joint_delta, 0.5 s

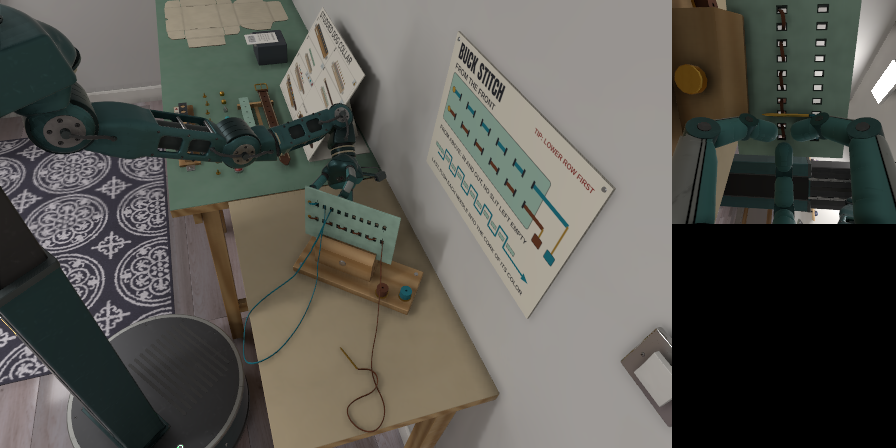R joints 23 55 38 -52 -105 138, 410 -350 146, -90 -44 -6, -27 43 86, 16, tips 0 -16 136, 14 8 137, -14 8 137. Torso joints 579. Base. Camera -194 -753 889, 56 37 -74, 59 -81 4

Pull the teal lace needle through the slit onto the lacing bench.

R543505503471472479501i500500500m500500500 B500500500
